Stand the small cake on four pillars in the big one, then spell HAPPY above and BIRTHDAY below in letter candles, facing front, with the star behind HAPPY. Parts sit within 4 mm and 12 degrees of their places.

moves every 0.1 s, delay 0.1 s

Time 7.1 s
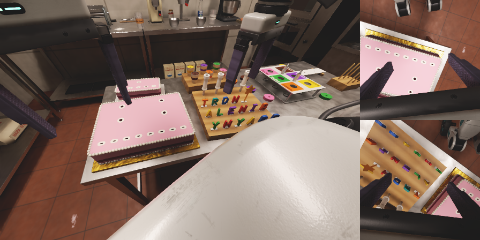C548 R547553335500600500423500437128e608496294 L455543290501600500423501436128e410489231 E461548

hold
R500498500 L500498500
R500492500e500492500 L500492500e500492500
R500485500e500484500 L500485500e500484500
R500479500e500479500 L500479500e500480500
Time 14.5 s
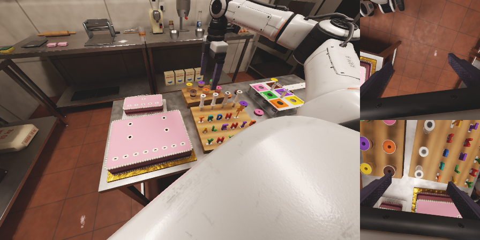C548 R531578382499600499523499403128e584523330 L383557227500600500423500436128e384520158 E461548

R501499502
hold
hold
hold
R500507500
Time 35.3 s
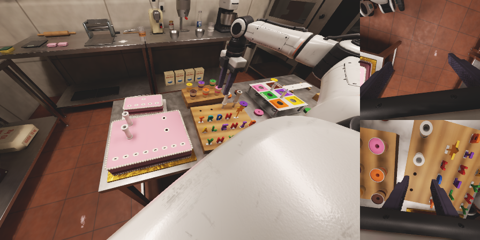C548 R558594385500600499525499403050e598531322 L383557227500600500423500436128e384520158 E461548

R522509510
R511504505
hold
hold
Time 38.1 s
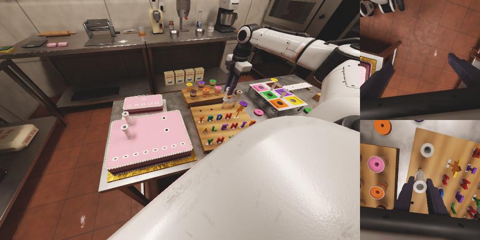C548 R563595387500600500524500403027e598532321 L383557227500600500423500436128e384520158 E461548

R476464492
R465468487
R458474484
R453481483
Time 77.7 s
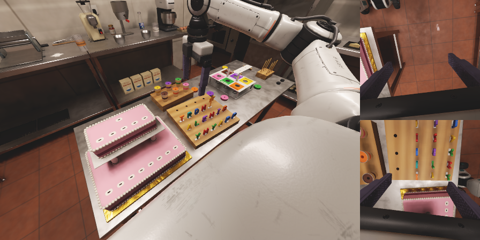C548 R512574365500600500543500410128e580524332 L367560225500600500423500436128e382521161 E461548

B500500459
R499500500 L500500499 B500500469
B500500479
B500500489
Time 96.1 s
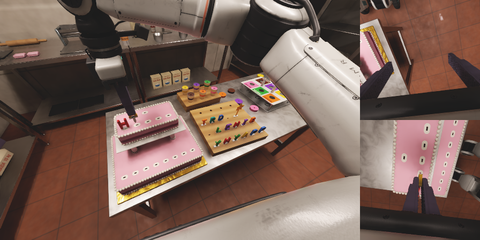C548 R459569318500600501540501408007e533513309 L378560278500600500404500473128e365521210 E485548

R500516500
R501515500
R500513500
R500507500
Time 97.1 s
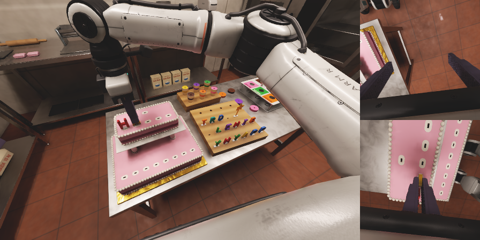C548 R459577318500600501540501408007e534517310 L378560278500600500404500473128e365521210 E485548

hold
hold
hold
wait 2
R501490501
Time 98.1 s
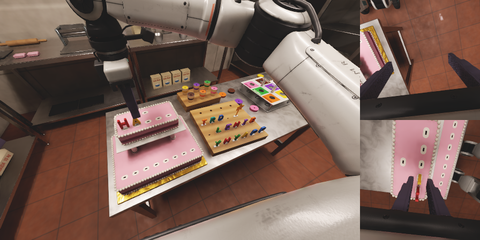C548 R464565320500600500539500408030e538511310 L378561278500600500404500473128e365521210 E485548

R544483514
R548494513
R549502511500501499500e547503504
R550509508e548505501
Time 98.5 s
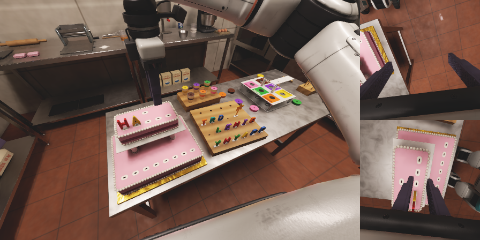C548 R485561326500600501538501407030e557510312 L378561278500600500404500473128e365521210 E485548

R550512506499501499500e548509499
R549515504499501500500e546512497
R549517503500501500500e546512493
R548519502500501499500e545514490
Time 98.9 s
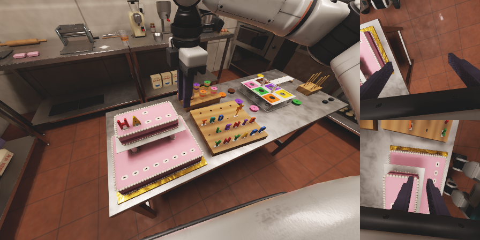C548 R504566328499600500536501407030e573514312 L378561278500600500404500473128e365521210 E485548

R547520501499501499500e541514488
R547522502499501499500e540514485
R547523503500501499500
R546523503500501500500
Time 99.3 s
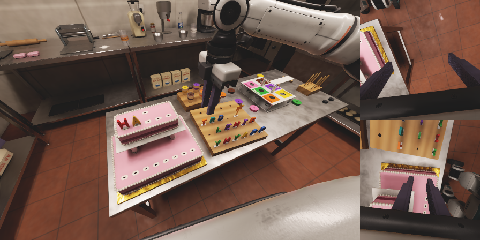C548 R525576329500600500535500406030e593520306 L378560278500600500404500473128e365521210 E485548

R545523504500501500500
R545524506
R545525507500501499500
R545525508
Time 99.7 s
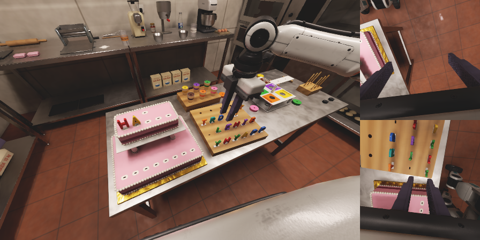C548 R548588331500600500534500406030e612529293 L378560278500600500404500473128e365521210 E485548

R544525508
R543526508500501500500
R543527508e517505476
R543527508e514502479
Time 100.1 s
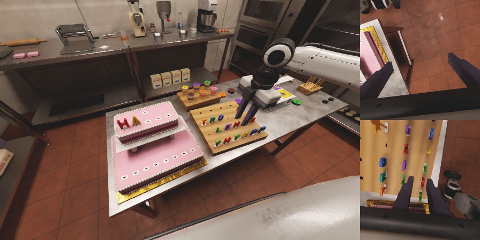C548 R567599335499600500533500405030e621533283 L378560278500600500404500473128e365521210 E485548

R543526509
R542526508
R538525507
R529519505
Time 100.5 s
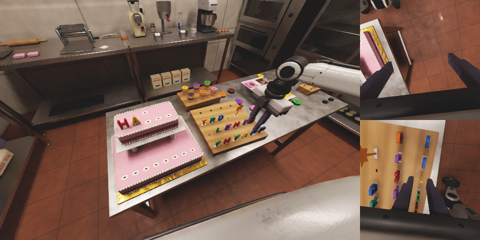C548 R585611338499600499533500405030e626535276 L378561278500600500404500473128e365522210 E485548

R520513504
R510506502
hold
hold
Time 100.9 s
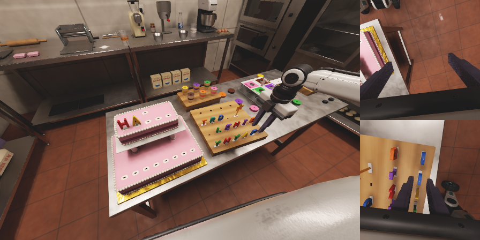C548 R591615339500600500533500405030e627535274 L378561278500600500404500473128e365521210 E485548

hold
hold
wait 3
R499508501
R499516501
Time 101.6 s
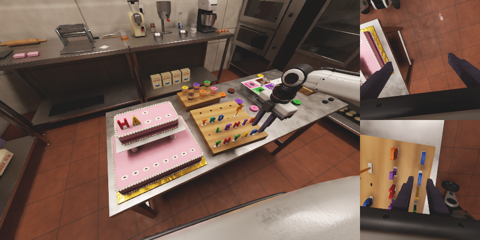C548 R591616340500600500533500405030e626535275 L378561278500600500404500473128e365521210 E485548

R500519500
R501516500
R500509500
R500503500
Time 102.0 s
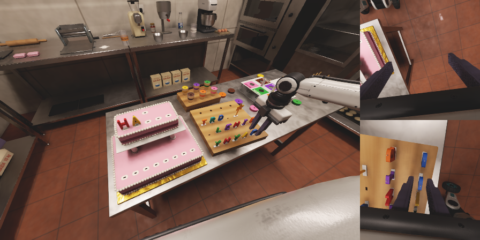C548 R591622339500600500533500405030e626536276 L378561278500600500404500473128e365521210 E485548

hold
R500500500500501500477
hold
R500500500500500500500
hold
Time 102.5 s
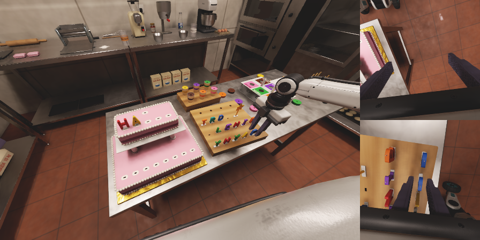C548 R591622339500600500532500405030e626537276 L378561278500600500404500473128e365521210 E485548

hold
hold
hold
hold
R500490500
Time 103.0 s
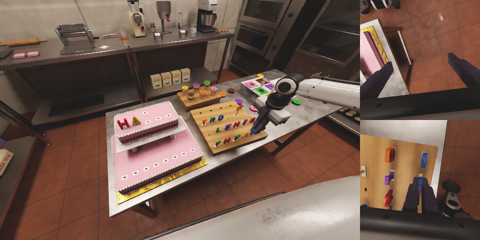C548 R591622339500600500532500405008e626537276 L378561278500600500404500473128e365521210 E485548

R500480500
R499472500
R496467499
R488461498
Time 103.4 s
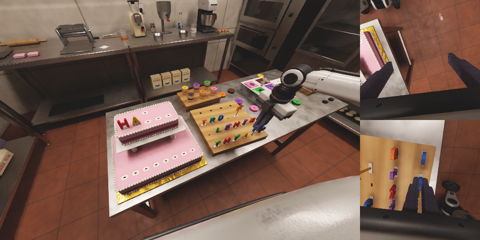C548 R590613340500600500532500405008e626535275 L378561278500600500404500473128e365521210 E485548

R480458497500499500500
R473459496
R467463496
R462467495499499500500e487490520
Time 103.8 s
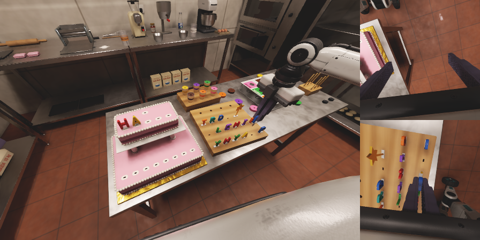C548 R579593338500600501533501406008e624532278 L378561278500600500404500473128e365521210 E485548

R459470494e485488522
R457473494500499500500e483489523
R456475494500499500500e480488524
R455477493
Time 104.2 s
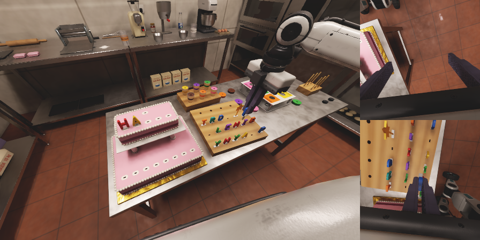C548 R560580335500600500534500406008e617527288 L378560278500600500404500473128e365521210 E485548

R455479493499499500500
R453482494
R452483494500499501500
R451485493
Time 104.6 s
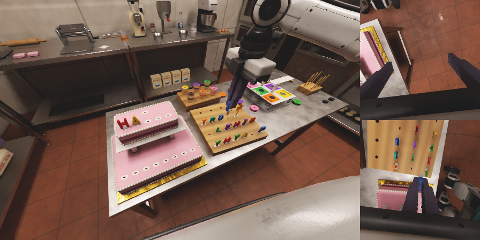C548 R539571332500600500536500407008e604522300 L378560278500600500404500473128e365521210 E485548

R451488493500499501500e464486521
R451490493500498500500
R450491493
R450492493500499501500
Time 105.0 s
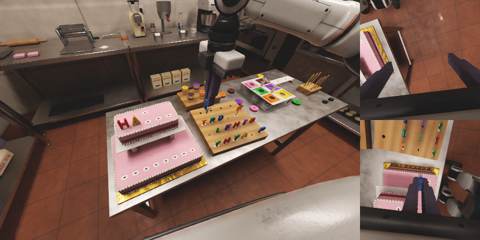C548 R517567329501600500537500407008e587517308 L378561278500600500404500473128e365521210 E485548

R450493493
R450494493500499501500e456490509
R450495493e454490506
R450496493e454492503
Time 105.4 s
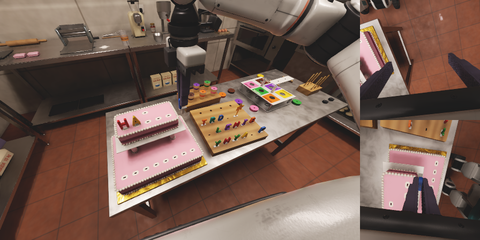C548 R498564326500600500538500408008e572514312 L378561278500600500404500473128e365522210 E485548

R450497493e454493500
R451498493501499501500
R455499494
R465499495
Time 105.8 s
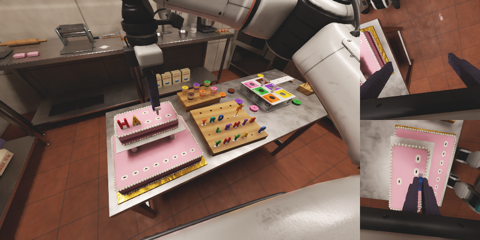C548 R473563322500600500539500408008e546510312 L378560278500600500404500473128e365521210 E485548

R477500497
R489500499
R497500500
hold
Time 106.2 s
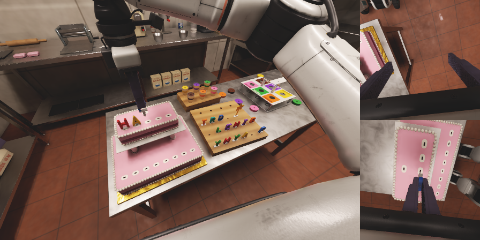C548 R467563322500600500539500408008e540510310 L378560278500600500404500473128e365521210 E485548

hold
hold
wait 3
R502507501
R504514501499499499500
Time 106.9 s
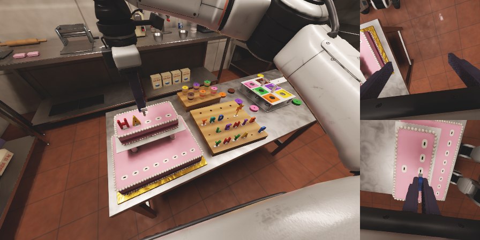C548 R467563322500600500539500408008e540511310 L378560278500600500404500473128e365521210 E485548

R503518501
R501518500
R501517500e504505502
R501516500
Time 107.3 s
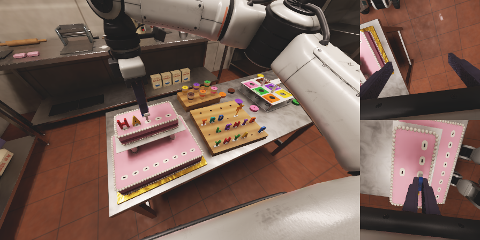C548 R468571322500600499540499408008e542515312 L378560278500600500404500473128e365521210 E485548

R500514500
R500513500
R500508500
hold
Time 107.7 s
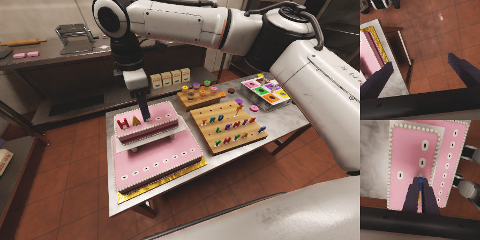C548 R468577322500600499540499408008e542517313 L378560278500600500404500473128e365521210 E485548

hold
R500500500500500500522
hold
hold
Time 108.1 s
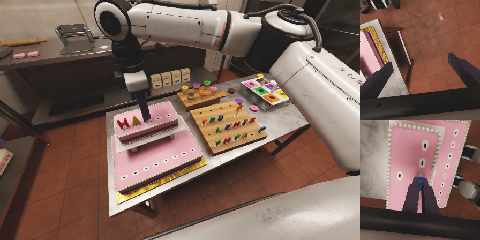C548 R468577322500600499540499408020e542517313 L378560278500600500404500473128e365521210 E485548

hold
hold
hold
hold
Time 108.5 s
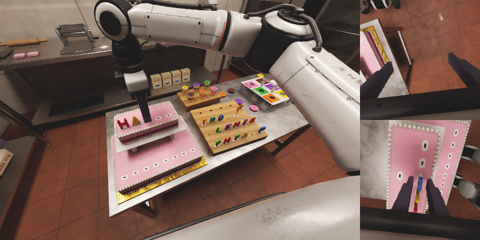C548 R468577322500600499540499408030e542517313 L378560278500600500404500473128e365521210 E485548

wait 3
R501490501
R503479502
R512469504
R523465507500501500500
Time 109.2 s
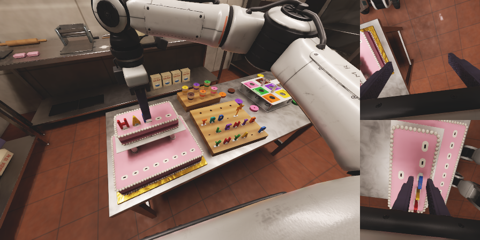C548 R470571322500600499540499408030e544514312 L378560278500600500404500473128e365521210 E485548

R536473510500502500500e532487500
R545486511e542493501
R550498510500501500500e547501501
R551505507500501500500
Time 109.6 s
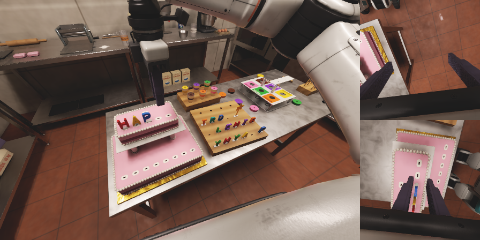C548 R486561327500600500538500408030e561511312 L378560278500600500404500473128e365522210 E485548

R551511504
R551513503500501499500
R551515502
R550517501499501499500e546511486
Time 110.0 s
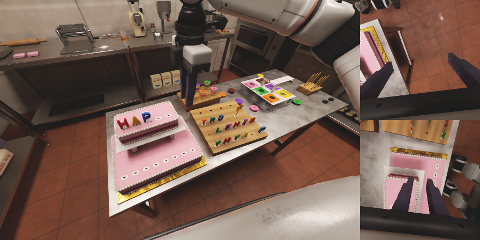C548 R506565329499600501537501407030e578515311 L378560278500600500404500473128e365521210 E485548

R549518500
R548519500500501500500
R548521501
R548521502500501499500
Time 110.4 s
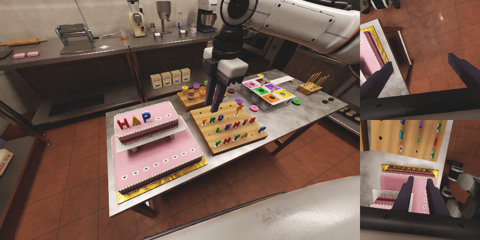C548 R531575329499600500536501407030e602523301 L378560278500600500404500473128e365521210 E485548

R547522502499501499500
R547523503
R547524504500501499500e529509471
R546524505
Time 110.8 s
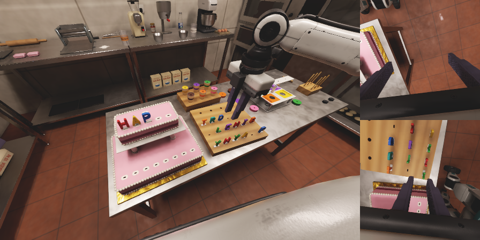C548 R549583330499600500535500406030e613528292 L378560278500600500404500473128e365521210 E485548

R545524507500501500500
R545525508
R545525510
R544526511
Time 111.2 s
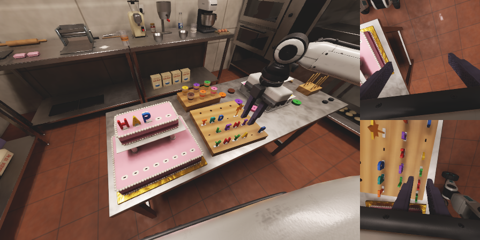C548 R570594333499600499533500406030e623532280 L378561278500600500404500473128e365522210 E485548

R543526513501501499500
R543526514
R541525514
R538523513
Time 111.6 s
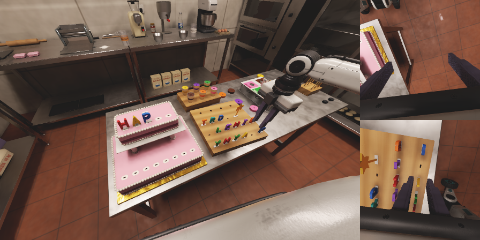C548 R589606339500600500533500405030e627534274 L378561278500600500404500473128e365522210 E485548

R530518511
R520512508
R509505504
R503501501
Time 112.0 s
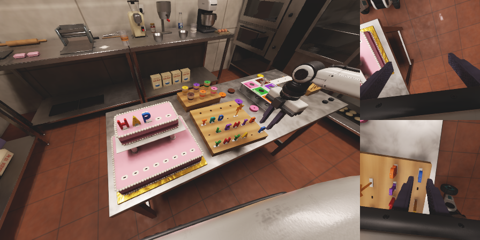C548 R602614343500600500533500405030e627536273 L378561278500600500404500473128e365522210 E485548

hold
R500500500500501500500
hold
R499501500
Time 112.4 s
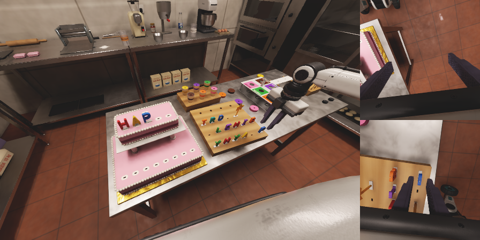C548 R603615344500600500532500405030e627536273 L378561278500600500404500473128e365522210 E485548

R499508500
R500516500
R500518500
R500517500
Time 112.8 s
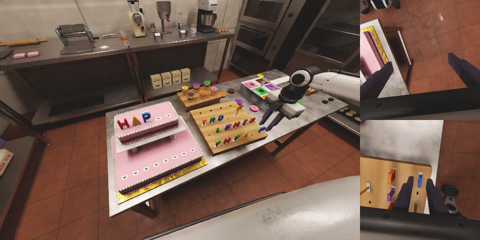C548 R603620343500600500532500405030e627537274 L378561278500600500404500473128e365522210 E485548

R499510500
hold
hold
R500499500500500500477
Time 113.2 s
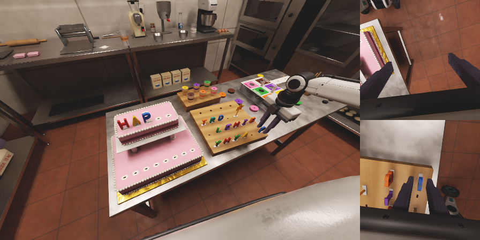C548 R603623343500600500532500405030e626537275 L378561278500600500404500473128e365522210 E485548

hold
hold
hold
hold
hold
